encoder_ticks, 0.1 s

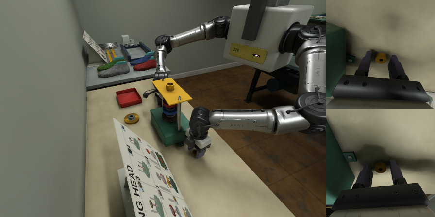R joints 73 37 -98 95 75 -74 -118, 517 -181 20, 0 0 -100, -3 -100 0, 45. L joints 68 33 -86 81 73 -79 49, 579 192 24, 0 0 -100, 0 100 0, 45. Torso joints 310. Base. Camera 907 492 572, -40 -69 -60, -85 52 -4
2880,2474,938,3131,2899,1207,711,45,2826,2423,1065,2968,2881,1148,2602,45,310,0,0,2048

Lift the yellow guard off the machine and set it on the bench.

2901,2491,962,3168,2911,1172,829,56,2866,2440,1087,3013,2907,1093,2607,58,310,0,0,2048
